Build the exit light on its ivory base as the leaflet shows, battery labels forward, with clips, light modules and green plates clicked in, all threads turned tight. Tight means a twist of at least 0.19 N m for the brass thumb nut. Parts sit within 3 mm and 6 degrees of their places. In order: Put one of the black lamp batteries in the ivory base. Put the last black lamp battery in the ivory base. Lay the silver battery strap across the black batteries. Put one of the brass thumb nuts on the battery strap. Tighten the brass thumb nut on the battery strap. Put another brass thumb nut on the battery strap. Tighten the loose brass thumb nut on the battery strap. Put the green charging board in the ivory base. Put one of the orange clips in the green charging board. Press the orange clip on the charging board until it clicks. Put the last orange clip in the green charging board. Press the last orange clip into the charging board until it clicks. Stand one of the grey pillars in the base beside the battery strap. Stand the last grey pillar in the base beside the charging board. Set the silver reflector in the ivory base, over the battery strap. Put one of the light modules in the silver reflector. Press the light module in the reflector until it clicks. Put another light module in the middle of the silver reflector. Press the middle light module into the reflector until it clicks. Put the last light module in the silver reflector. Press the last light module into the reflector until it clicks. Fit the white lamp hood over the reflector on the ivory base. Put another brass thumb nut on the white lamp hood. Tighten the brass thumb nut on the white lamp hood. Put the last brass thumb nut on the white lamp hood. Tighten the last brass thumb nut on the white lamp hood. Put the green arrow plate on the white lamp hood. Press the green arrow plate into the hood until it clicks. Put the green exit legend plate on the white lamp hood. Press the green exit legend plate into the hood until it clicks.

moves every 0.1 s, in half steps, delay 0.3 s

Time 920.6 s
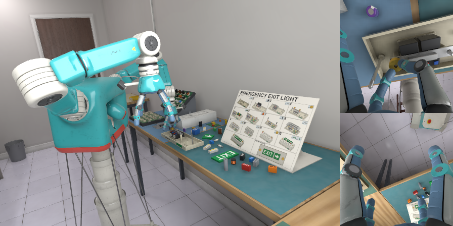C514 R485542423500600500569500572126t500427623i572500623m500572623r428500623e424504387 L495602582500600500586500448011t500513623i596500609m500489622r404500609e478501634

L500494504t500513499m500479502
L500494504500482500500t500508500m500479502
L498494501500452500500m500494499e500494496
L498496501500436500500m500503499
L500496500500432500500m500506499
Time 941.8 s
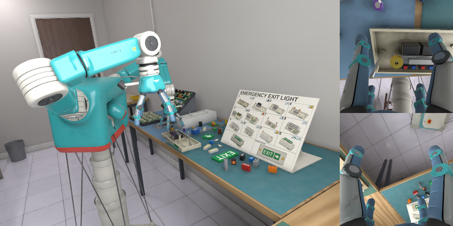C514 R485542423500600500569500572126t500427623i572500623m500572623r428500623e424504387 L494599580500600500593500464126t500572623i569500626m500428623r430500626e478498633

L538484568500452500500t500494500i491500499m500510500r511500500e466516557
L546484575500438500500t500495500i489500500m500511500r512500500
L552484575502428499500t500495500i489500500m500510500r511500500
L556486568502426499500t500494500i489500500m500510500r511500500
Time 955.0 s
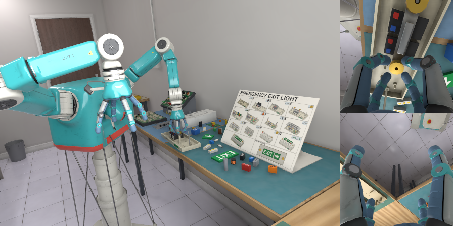C514 R462542412500600500583500556126t500427623i572500623m500572623r428500623e395505389 L503601557499600500514500599032t500522623i523500623m500477623r477500623e496485593

hold
Lm500499500
hold
Lt500496500i495500500m500504500r503500500
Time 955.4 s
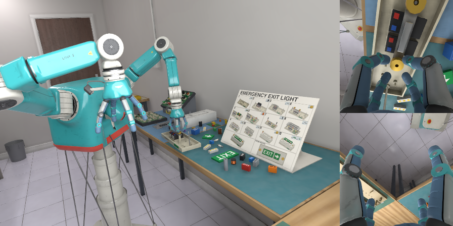C514 R462542412500600500583500556126t500427623i572500623m500572623r428500623e395505389 L504600557500600500514500599032t500523623i523500623m500477623r477500623e495484594

L498494501t500490500i490500500m500510500r510500500
L499490503t500497499i494500498m500506498r505500498
Lt500498500i497500500m500502500r502500500
L498498501t500496500i496500500m500504500r504500500
Lt500496501m500503501r502500501
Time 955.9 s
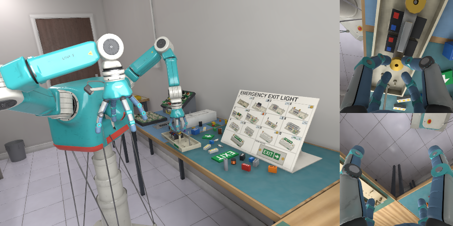C514 R462542412500600500583500556126t500427623i572500623m500572623r428500623e395505389 L504600557499600500514500599025t500519623i519500624m500480623r480500623e495484594

Lt500496500m500504500r504500500
L498500501t500497499i494500498m500505498r505500498
Lt500492496i487500494m500512494r512500495
L498504501t500500501i501500500m500500501r501500500
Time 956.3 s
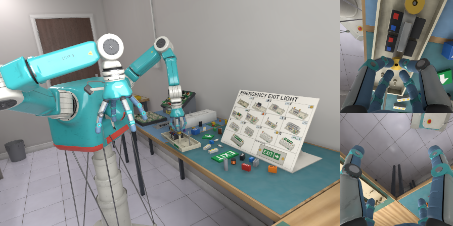C514 R462542412500600500583500556126t500427623i572500623m500572623r428500623e395505389 L504599557499600500514500599016t500514623i514500623m500485623r484500623e495484594

L498506501500508500500t500502501i504500502m500497502r498500502
L498506501500550500500
L497506499500594500500e525540550
L497506499498616501500t500502501i502500501m500497501e536572587
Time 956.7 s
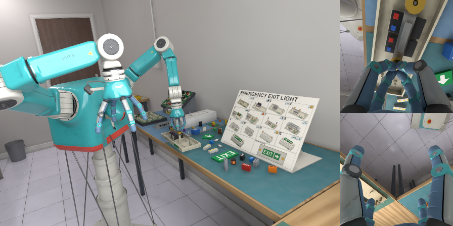C514 R462542412500600500583500556126t500427623i572500623m500572623r428500623e395505389 L504600557499600500514500599004t500509622i508500621m500491621r491500621e495484594

L500506500498620501500t500502501r498500501e529570577
L501506502498620501500i503500501
L500506500500620500500m500497501
L500506500498620501500m500497502r497500502
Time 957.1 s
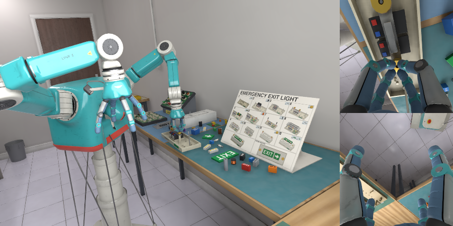C514 R462542412500600500583500556126t500427623i572500623m500572623r428500623e395504389 L503601558500600500574500568009t500512622i511500622m500489622r489500622e500495608

L499506498498620501500t500502502i504500502m500496502e504512505
L499506498498620501500t500503502r496500502
L499506498501622502500
L497506499501620502500m500496502e505512502
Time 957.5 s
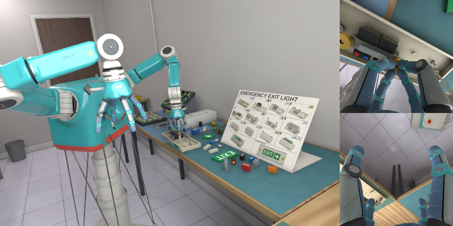C514 R462542412500600500583500556126t500427623i572500623m500572623r428500623e395505389 L504601558500600500600500496010t500512622i511500622m500489622r489500622e501498611

L497506499499620503500t500504502i504500502r495500502
L497506499499620503500e504510503
L498506501498620501500m500496502
L496506500500620500500e504510500
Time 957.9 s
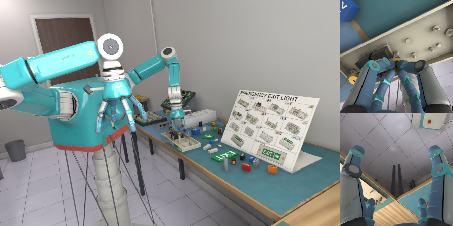C514 R462542412500600500583500556126t500427623i572500623m500572623r428500623e395505389 L504600558500600500560500420010t500511623i512500623m500488623r489500623e501499612

L496508502501620502500t500505502r495500502
L496508502499622503500t500502501e504510498
L496508502499620503500t500499499m500496502
L496508502501620502500t500497499
